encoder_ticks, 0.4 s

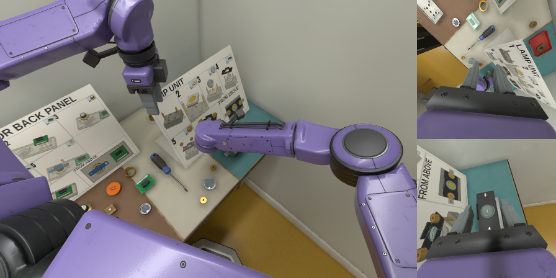R joints 92 -7 63 80 18 107 90, 550 47 102, 69 -33 -64, -44 -90 -1, 62. L joints 129 67 75 121 69 126 115, 397 255 332, -1 0 -100, 96 26 -1, 34. Torso joints 820. Base. Head 18 56. Camera 118 22 674, 53 17 -83, 31 -95 0
3095,1963,2765,2962,2251,3260,3074,62,3512,2811,2906,3419,2838,3483,3352,34,820,0,0,2048,2254,2685

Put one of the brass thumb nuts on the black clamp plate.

3179,2071,2767,3180,2236,3280,3088,62,3404,2748,2912,3448,2855,3340,3490,34,820,0,0,2048,2254,2684
